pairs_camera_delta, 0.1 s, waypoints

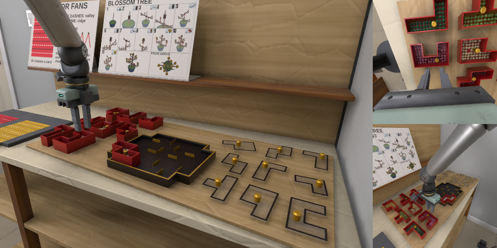R -322 5 760, -2 94 33, 49 -28 82, 24. Base. Camera 346, 1 -94 -33

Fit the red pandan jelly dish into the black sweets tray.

position x=-72 y=-10 z=+48 rotation rx=-0.3 ry=+0.0 rz=-0.3
